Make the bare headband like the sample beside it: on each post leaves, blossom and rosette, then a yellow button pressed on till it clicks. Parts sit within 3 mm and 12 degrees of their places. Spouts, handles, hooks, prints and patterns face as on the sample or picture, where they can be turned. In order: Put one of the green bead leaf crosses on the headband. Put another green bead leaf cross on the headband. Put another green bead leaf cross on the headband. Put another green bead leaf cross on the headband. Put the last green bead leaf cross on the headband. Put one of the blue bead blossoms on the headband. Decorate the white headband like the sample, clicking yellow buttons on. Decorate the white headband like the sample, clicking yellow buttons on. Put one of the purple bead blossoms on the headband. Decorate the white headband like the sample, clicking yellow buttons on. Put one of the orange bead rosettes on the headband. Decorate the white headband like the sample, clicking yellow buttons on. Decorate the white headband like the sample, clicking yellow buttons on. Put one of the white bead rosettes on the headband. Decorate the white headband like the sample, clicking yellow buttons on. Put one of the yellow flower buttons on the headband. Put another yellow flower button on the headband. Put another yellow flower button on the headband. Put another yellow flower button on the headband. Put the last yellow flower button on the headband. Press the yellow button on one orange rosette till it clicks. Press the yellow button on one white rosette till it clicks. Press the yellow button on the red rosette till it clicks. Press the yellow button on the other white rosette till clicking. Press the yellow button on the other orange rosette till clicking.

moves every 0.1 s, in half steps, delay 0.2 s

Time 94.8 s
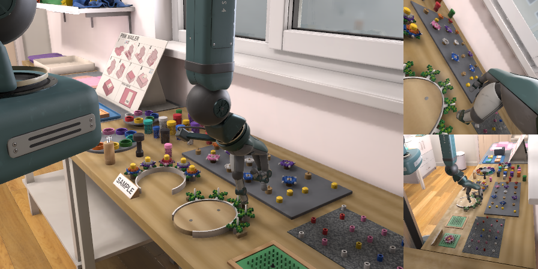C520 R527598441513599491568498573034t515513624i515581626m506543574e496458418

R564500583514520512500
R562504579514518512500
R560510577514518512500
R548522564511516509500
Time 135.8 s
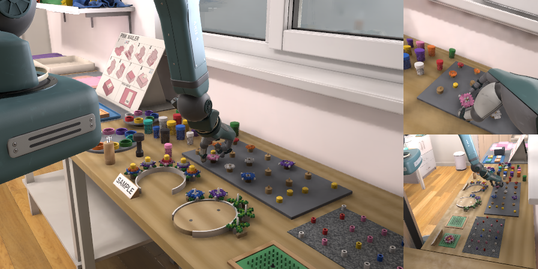C520 R506607507479591535586500551028t515517625i515576626m506543574e479478445

hold
hold
hold
R500496500
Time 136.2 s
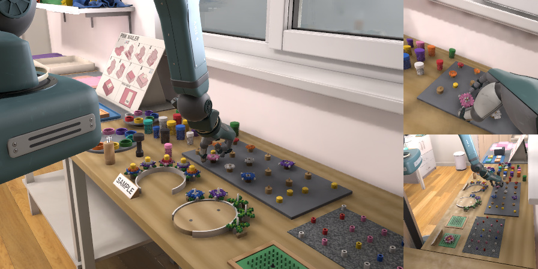C520 R506607507479591535586500551028t515517625i516576626m506543574e479478445

R500492500
R500488500
R500488500
hold
hold
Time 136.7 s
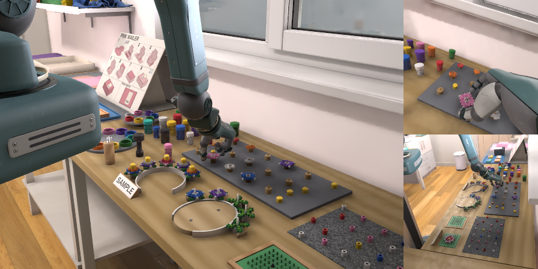C520 R506606507479591535586500551028t515517625i516576626m506543574e479477445

hold
R501486496
R503472487500502500500
R509466458500506500500
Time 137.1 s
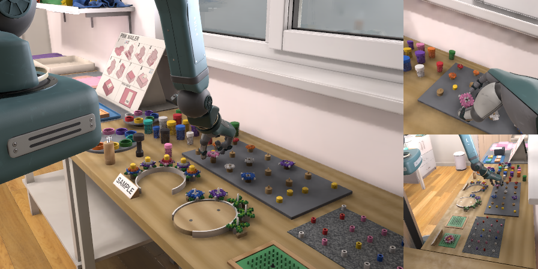C520 R506605507479591535586500551028t515517625i516576626m506543574e479476445

R514470428500510500500
R519480403500514500500
R521492392500516500500
R522500387499518502500
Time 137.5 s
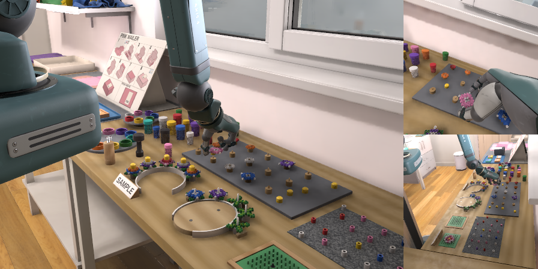C520 R509598494482591537589500545028t515517624i516576626m506543574e481467439

R522502387499520502500
R522502387500520500500
R523502389500522500500
R524506392500522500500
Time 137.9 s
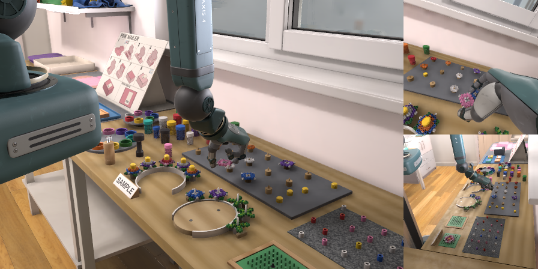C520 R513598474486591539594500534028t515517625i516576626m506543574e486464433

R521512400500520500500
R515520426498516499500
R509522455499510502500
R506518481
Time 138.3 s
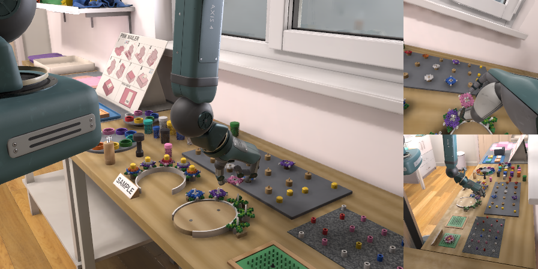C520 R517600454492591541598500520028t515517624i516576626m506543574e495465425

R504506493
hold
hold
hold
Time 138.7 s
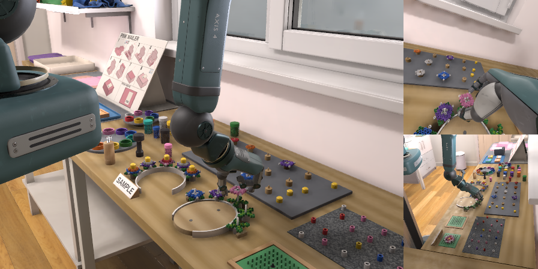C520 R518602450493591541599500517028t515517625i516576626m506543574e498468424

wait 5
R500504500
R500506500
R500506500
hold
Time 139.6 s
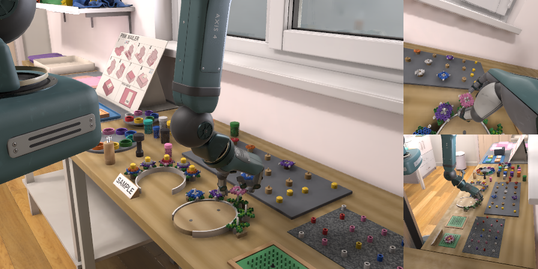C520 R518603450493591540599500517028t515517625i516576626m506543574e498468423

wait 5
R500502500
hold
R500504500
R500504500
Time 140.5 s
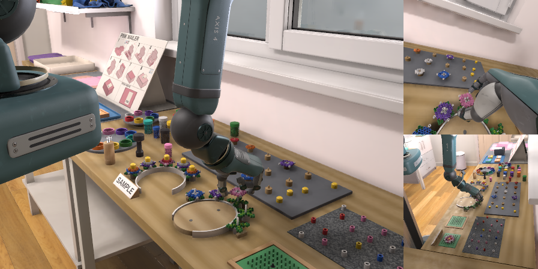C520 R518604450493591540599500517028t515517625i516576626m506543574e498469424

hold
hold
hold
R500504500
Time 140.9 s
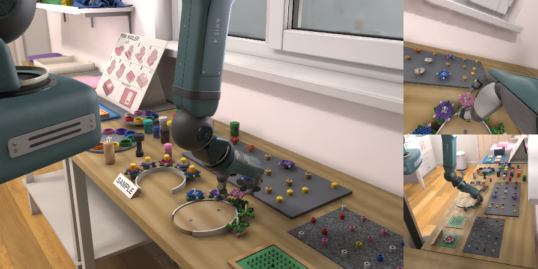C520 R518604450493591540599500517028t515517624i516576626m506543574e499470424

R500508500498498499500
R500506500496494499500
R500502500491490498500
R500498503487484497500
R502498504483480496500
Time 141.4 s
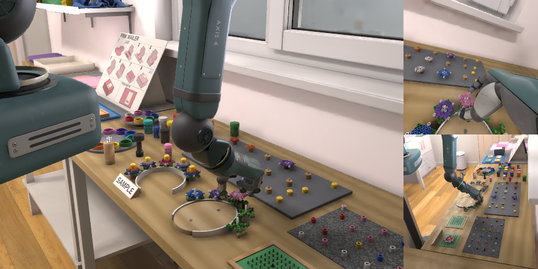C520 R518605450492592539598500519028t515517624i516576626m506543574e499470424

R502498504481478494500
R500498503481476494500
R499498504482476493500
R499498504482476493500
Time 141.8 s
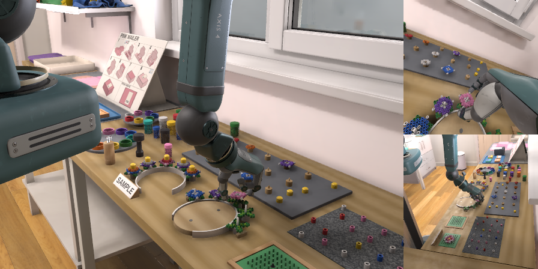C520 R518605450491596528595500531028t515517624i516576626m506543574e498468424

R499500504484476491500
R500500503485478493500
R499500502490482494500
R499500502494488495500
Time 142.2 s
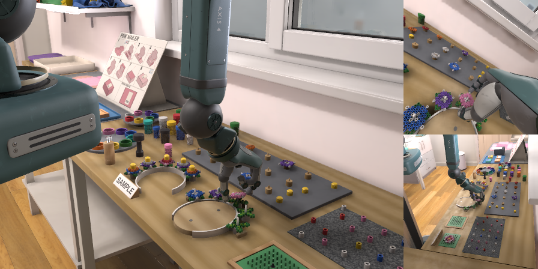C520 R518605450493599514588500547028t515517624i516576626m506543574e496466424

R499500502497494497500
hold
hold
hold
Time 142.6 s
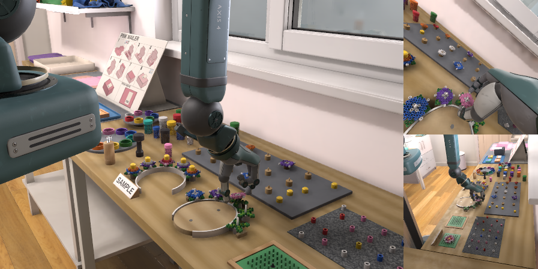C520 R518605450495600508583500555028t515517624i516576626m506543574e496465425

Rt500495500i500504500
hold
hold
hold
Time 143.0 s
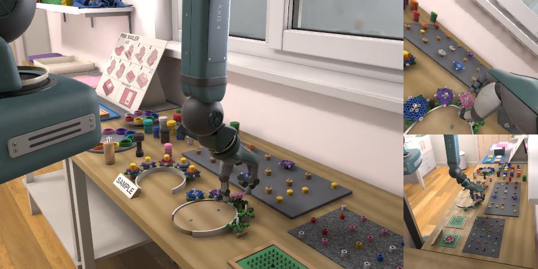C520 R518605450495600508583500555028t515517624i516577626m506543574e496465425

hold
hold
R500492500
R500478500
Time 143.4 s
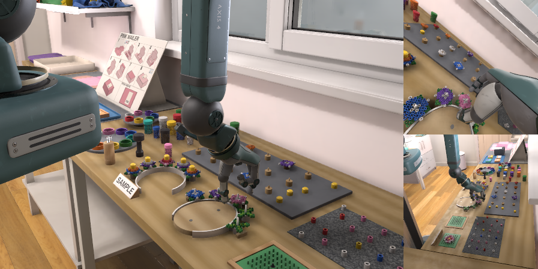C520 R518605450495600508583500555034t515513624i516580626m506543574e496465425

R510468513504504501500
R527468533509510502500
R546476557515516504500
R560488574520522507500
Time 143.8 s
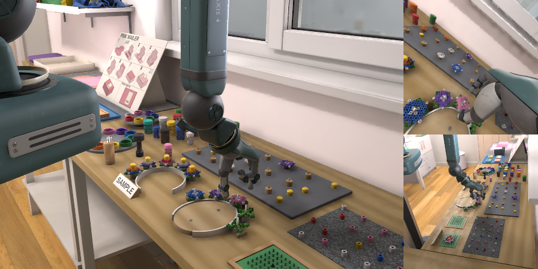C520 R519602451495599509584499554034t515513624i516580626m506543574e494462424

R568496584525526508500
R571500586526526509500
R571500586526526509500
R570500585528526508500
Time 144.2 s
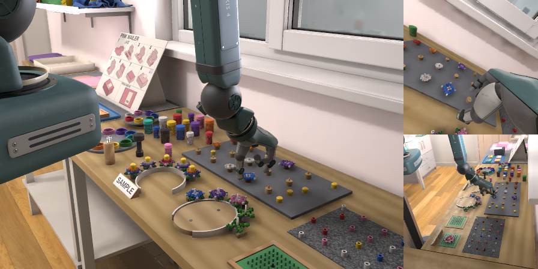C520 R530598466493597523591497541034t515513624i516580626m506543574e494463425

R568504584528524508500
R569510582528524510500
R560522572523520509500
R544536550519514506500
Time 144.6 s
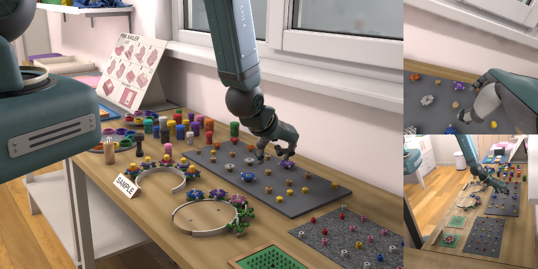C520 R544598484492590542597497524034t515513624i516580626m506543574e496472429

R525542526512508502500
R511536509
R503522500
R500510497
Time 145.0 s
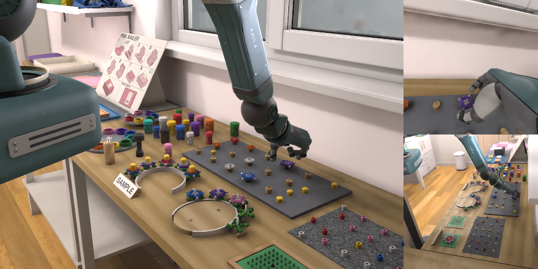C520 R553604496493584554599500513034t515513624i516580626m506543574e498485432

R500502497500500500500
hold
hold
hold
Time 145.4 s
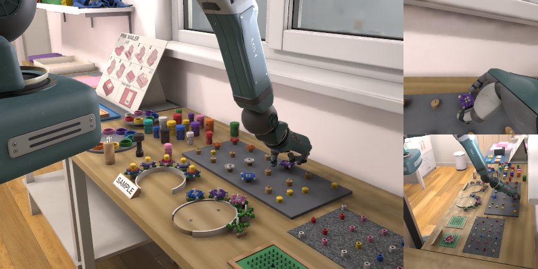C520 R554607496493584554599500512034t515513624i516580626m506543574e498488432

hold
hold
Rt500504500i500498500m500500499
Ri500497500m500500498
Rt500503500i500498500m500500499
Rt500503500i500497500m500500499
Rt500501500i500499500m500500501
hold
Rt500499500
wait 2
Rt500502500i500498500
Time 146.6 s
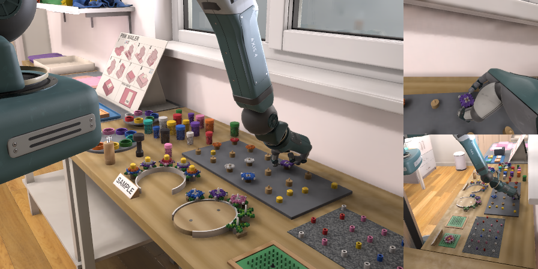C520 R554607496493584554599500512029t515516625i516577626m506543574e498488432

Rm500500499
Rm500500499
Rt500501500i499500500m500500501
Rm500500501
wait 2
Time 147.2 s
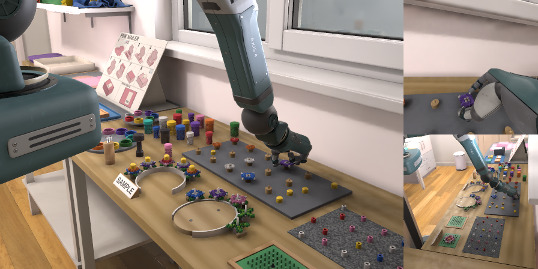C520 R554607496493584554599500512027t515518625i515576626m506543574e498488432

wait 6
R500494500
R500486500
R498474496
R493468489
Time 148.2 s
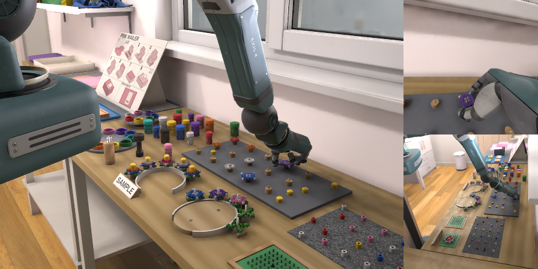C520 R554607496493584554599500512027t515518625i515576626m506543574e498488432

R482466466500502500500
R467468440500504500500
R455478417500506500500
R448490409500506500500
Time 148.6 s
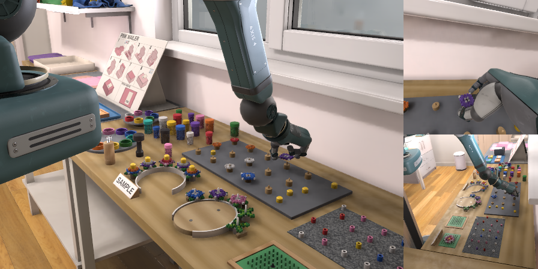C520 R552601493494584554599500512027t515518625i515576626m506543574e498481431

R445500407500508500500
R444502405499508502500
R445502404499508502500
R445500404500508500500
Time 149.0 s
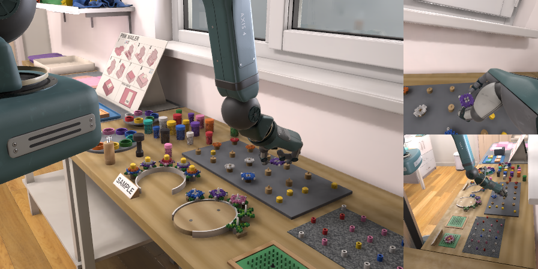C520 R542598475496583555600499507027t515518625i515576626m506543574e498471426

R447500405500510500500
R445502407500510500500
R448508409499512502500
R453514419499510502500
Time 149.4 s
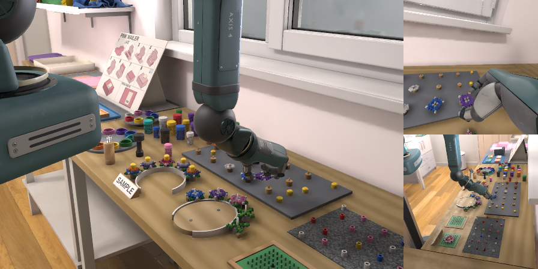C520 R531598455500584555600500501027t515518625i515576626m506543574e500468421

R467522443500508500500
R482524466500506500500
R492518485
hold
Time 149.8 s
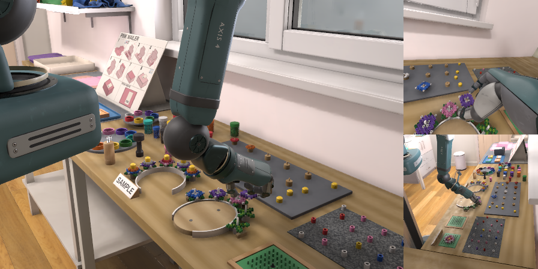C520 R522600439504584555600500494027t515518625i515576626m506543574e504471418

hold
hold
hold
hold
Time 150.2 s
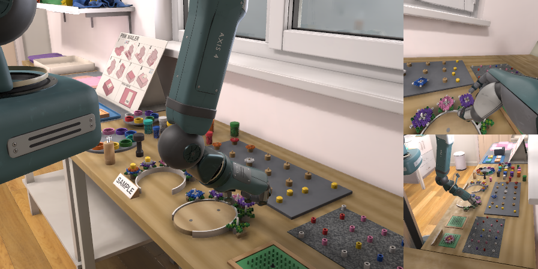C520 R521603437504584555600500493027t515518625i515576626m506543574e505474417

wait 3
R500502500
R500504500
R500506500
R500506500
R500506500
